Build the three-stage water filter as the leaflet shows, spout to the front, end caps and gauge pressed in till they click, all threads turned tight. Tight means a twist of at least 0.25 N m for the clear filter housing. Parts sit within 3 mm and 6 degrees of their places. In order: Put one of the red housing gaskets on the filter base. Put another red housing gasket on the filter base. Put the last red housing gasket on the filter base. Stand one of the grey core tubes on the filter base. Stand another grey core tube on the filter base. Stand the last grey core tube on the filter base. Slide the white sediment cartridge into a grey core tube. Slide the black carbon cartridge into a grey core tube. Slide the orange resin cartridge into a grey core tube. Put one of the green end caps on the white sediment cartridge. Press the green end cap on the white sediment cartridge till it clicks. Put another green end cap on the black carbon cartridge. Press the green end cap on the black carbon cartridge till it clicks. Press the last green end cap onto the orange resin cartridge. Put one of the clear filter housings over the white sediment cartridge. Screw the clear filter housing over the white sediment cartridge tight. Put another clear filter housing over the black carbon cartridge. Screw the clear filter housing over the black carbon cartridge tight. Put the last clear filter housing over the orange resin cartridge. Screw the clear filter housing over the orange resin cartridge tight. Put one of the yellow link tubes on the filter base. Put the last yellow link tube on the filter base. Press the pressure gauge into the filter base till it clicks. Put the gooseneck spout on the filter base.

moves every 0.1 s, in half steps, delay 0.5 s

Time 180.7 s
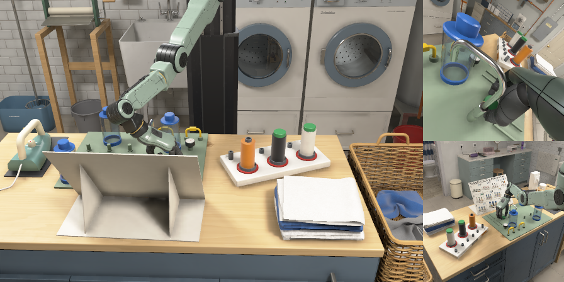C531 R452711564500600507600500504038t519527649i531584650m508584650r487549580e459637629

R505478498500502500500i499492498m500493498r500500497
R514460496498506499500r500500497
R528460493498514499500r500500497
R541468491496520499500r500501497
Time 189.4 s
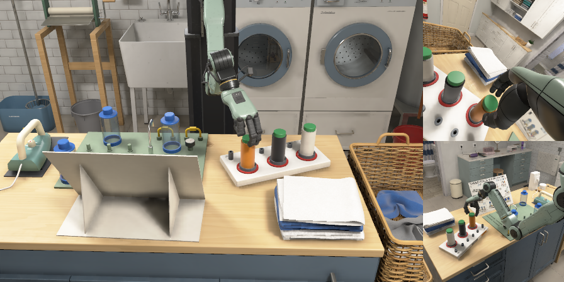C531 R525678554508600502538498408055t519519649i531593650m508594650r486549578e501671649

R395502497501520503500
R395500497501520503500
R394500499501520503500
R392498498501522504500
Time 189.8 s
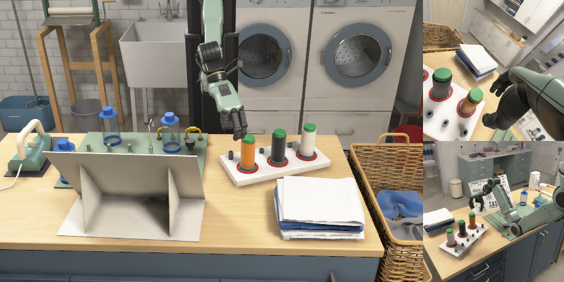C531 R511673553508600502530500404057t519518648i531594650m508595650r487548579e496669647

R393496496501522504500
R395496497501520503500
R394498499501520503500
R395496497499520504500
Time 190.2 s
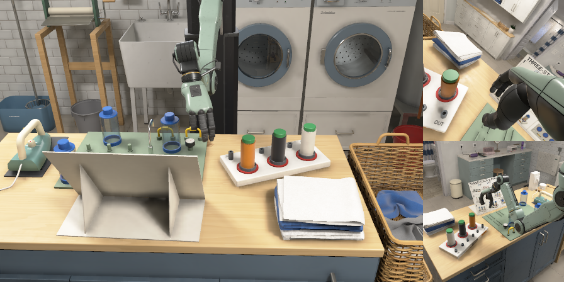C531 R487673553507600502515501401057t519518648i531594650m508595650r487548579e487669647

R395496497499520504500
R394496499501520503500
R394494499501520504500
R395494497499520504500
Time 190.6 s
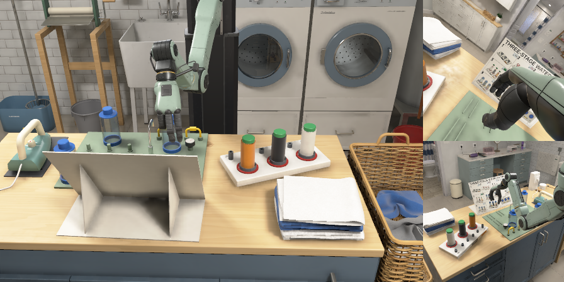C531 R463673553506600502498502400057t519518648i531594650m508595650r487548579e477667647

R395494497499520504500
R395494497499520504500
R395494497499520504500
R395492497499520502500
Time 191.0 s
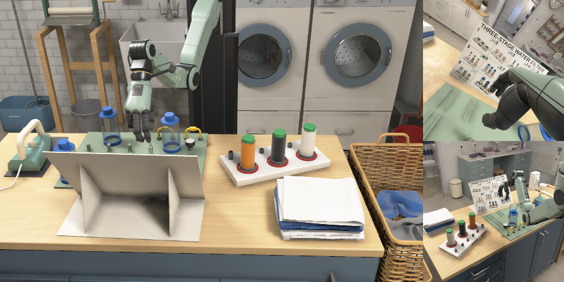C531 R440672552505600502483502401057t519518648i531594650m508595650r487548579e468662646

R395490497499520504500
R395488497499520504500
R397488498499520504500
R399492496499520504500
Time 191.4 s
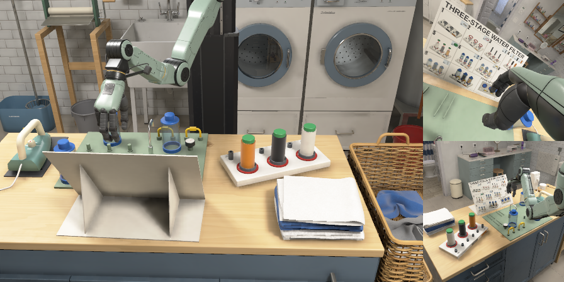C531 R416671552503600501469502405057t519518648i531594650m508595650r487548579e458656644

R408500495499518504500
R437514497499514504500
R468526499
R492520497
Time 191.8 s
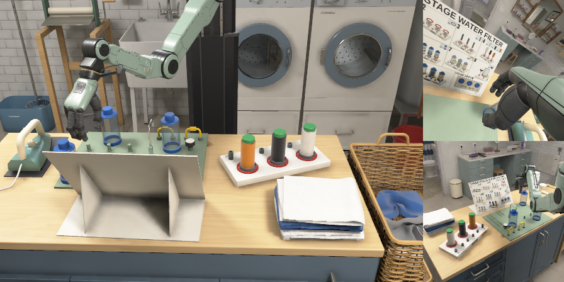C531 R393669551502600501455502411057t519518648i531594650m508595650r487548579e448646642

R501506496
R503502499
hold
hold
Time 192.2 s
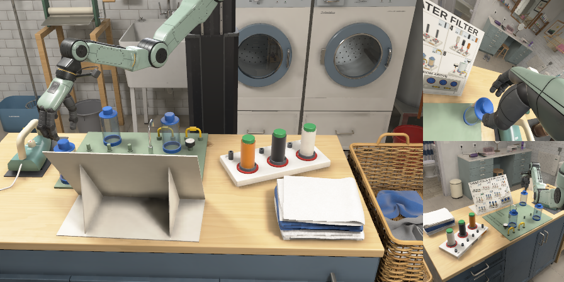C531 R373669551501600501443501418057t519518648i531594650m508595650r487548579e439635641

hold
R502514501t500504500i500497500m500497500
R502526501t500505500i500495500m500495500
R500532500t500505500i500495500m500495500
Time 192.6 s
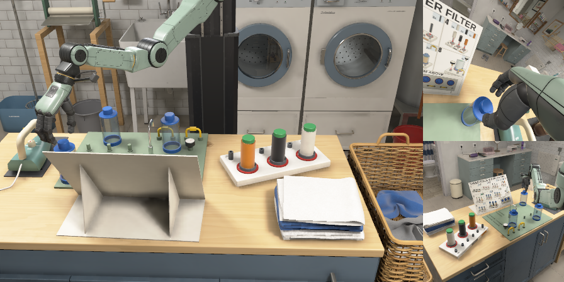C531 R372672550500600500443501418057t519518648i531594650m508595650r487548579e439636641

R500528500t500504500i500495500m500495500
R500518500t500503500i500495500m500495500
Rt500503500i500495500m500495500
Rt500503500i500495500m500495500
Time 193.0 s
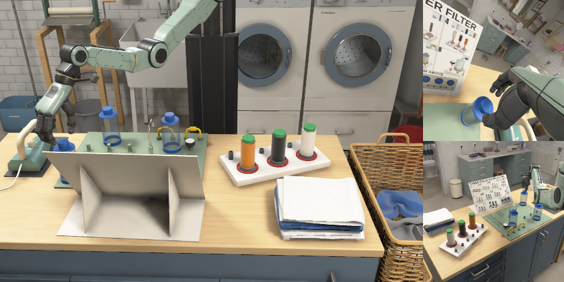C531 R372673551500600500443500418056t519519648i531594650m508594650r487548579e440636641

Rt500504500i500495500m500495500
Rt500504500i500495500m500495500
Rt500504500i500495500m500495500
Rt500499500i500501500m500495500
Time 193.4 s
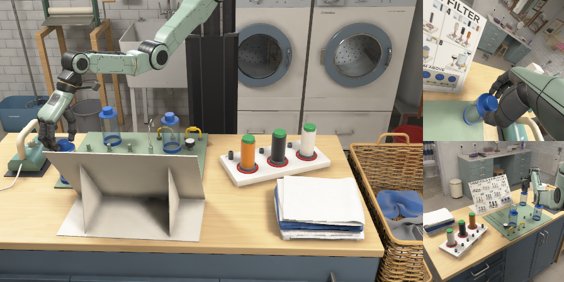C531 R372679551500600500443500418043t520524648i531587650m508587650r487548579e440638642

Rt500503499i500498499m500499499
Rt501512498i499495499m500497498r500500497
Rt501515497i499493499m500496498r500500496
Rm500495498
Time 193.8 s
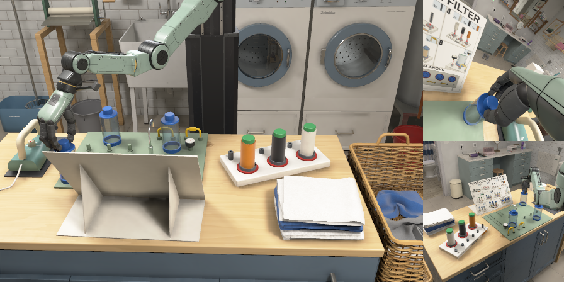C531 R372679551500600500443500418033t520528649i531581650m508581650r487548579e440638642

Rt501513497i499492498m500493498r500500497
Rt501514497r500500497
R500494500r500500497e501496503
R502482501i499492498r500501497e502484501
R500466500t501515497m500493498r500501497e502470501
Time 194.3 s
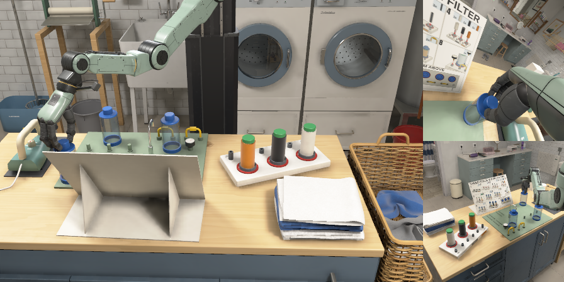C531 R372679551500600500443500418030t520530648i531579650m508579649r487548577e440638642

R500454500t501516496i499491497m500492497r500501497e500464500
R501454503t501517496r500501497e500464500
R500456500t502518496i498490498m499491497e501462503
R500460500t502519496r500502499e500462500
